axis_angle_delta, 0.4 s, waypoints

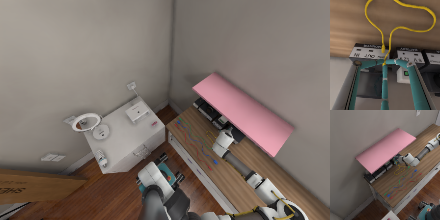R 701 -90 842, 65 -4 -76, 36 89 26, 8, tips 0 -9 199, 6 5 199, -12 7 200. Base. Camera 127 42 1760, 30 36 -88, 76 -65 0

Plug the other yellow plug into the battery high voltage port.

position: 0.0 0.0 -0.5; rotation: 0.02 1.00 -0.04 0.1; gripper: 0.0; thumb: 0.0 0.4 -0.1; index: -0.4 -0.7 -0.2; middle: 0.3 -0.2 0.0
base: 0.0 0.0 0.0
